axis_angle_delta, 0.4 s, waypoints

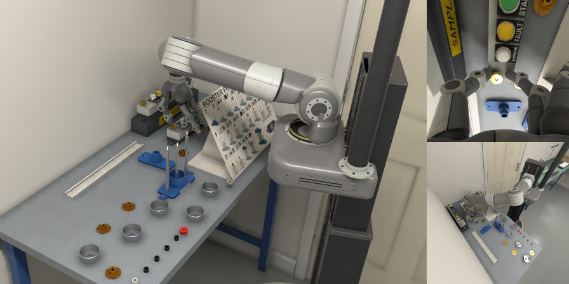R 546 -349 936, 1 -1 -100, -95 30 -1, 25, tips 0 -24 175, 30 123 159, 0 25 178, -30 123 159. Base. Camera 139 1292 1903, 13 -84 -53, -98 -19 6

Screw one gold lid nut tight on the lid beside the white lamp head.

position: 0.4 1.1 0.0; rotation: 0.00 0.00 1.00 30.1; gripper: 2.9; thumb: 0.0 -0.4 0.0; index: 0.0 0.2 -0.2; middle: 0.0 0.0 0.0; ring: 0.0 0.2 -0.2
base: 0.0 0.0 0.0
